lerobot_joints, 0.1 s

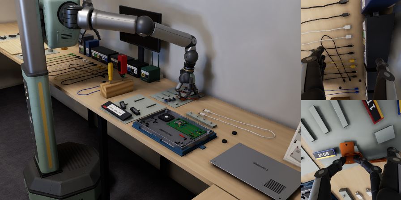R joints 88 40 -121 43 -71 25 105, 587 -497 811, -11 4 -99, 98 -17 -11, 18, tips 0 -21 145, 23 92 138, 0 14 147, -23 93 137. L joints 140 78 -137 134 -85 7 -38, 357 378 965, 0 0 -100, 100 0 0, 126, tips 0 76 145, 23 -74 147, 0 -74 147, -23 -74 147. Torso joints 728. Base. Camera -400 -1792 1532, 46 78 -42, 87 -50 2
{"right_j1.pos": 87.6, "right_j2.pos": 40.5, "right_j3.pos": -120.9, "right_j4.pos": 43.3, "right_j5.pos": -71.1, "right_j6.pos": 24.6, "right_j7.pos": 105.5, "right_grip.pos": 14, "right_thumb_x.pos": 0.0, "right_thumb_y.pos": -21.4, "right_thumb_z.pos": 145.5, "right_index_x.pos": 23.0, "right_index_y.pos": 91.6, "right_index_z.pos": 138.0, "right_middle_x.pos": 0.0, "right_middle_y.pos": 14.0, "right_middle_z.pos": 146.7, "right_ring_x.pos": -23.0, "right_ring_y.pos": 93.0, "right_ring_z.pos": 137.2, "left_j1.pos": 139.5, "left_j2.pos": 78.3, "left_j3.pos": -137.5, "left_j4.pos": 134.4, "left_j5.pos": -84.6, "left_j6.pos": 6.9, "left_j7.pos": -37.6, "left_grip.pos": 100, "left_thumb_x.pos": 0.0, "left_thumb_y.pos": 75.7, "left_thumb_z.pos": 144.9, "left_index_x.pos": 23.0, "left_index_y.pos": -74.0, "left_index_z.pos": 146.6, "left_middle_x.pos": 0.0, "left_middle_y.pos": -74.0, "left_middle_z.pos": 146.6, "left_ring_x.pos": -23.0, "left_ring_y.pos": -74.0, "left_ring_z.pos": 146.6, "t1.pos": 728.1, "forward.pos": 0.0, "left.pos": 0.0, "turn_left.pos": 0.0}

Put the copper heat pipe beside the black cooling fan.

{"right_j1.pos": 87.5, "right_j2.pos": 40.4, "right_j3.pos": -121.1, "right_j4.pos": 43.1, "right_j5.pos": -71.3, "right_j6.pos": 24.8, "right_j7.pos": 105.4, "right_grip.pos": 3, "right_thumb_x.pos": 0.0, "right_thumb_y.pos": -15.2, "right_thumb_z.pos": 143.5, "right_index_x.pos": 23.0, "right_index_y.pos": 89.6, "right_index_z.pos": 139.0, "right_middle_x.pos": 0.0, "right_middle_y.pos": 6.3, "right_middle_z.pos": 144.1, "right_ring_x.pos": -23.0, "right_ring_y.pos": 92.8, "right_ring_z.pos": 137.0, "left_j1.pos": 139.5, "left_j2.pos": 78.2, "left_j3.pos": -137.5, "left_j4.pos": 134.4, "left_j5.pos": -84.6, "left_j6.pos": 7.0, "left_j7.pos": -37.6, "left_grip.pos": 100, "left_thumb_x.pos": 0.0, "left_thumb_y.pos": 75.7, "left_thumb_z.pos": 144.9, "left_index_x.pos": 23.0, "left_index_y.pos": -74.0, "left_index_z.pos": 146.6, "left_middle_x.pos": 0.0, "left_middle_y.pos": -74.0, "left_middle_z.pos": 146.6, "left_ring_x.pos": -23.0, "left_ring_y.pos": -74.0, "left_ring_z.pos": 146.6, "t1.pos": 728.0, "forward.pos": 0.1, "left.pos": 0.0, "turn_left.pos": 0.0}
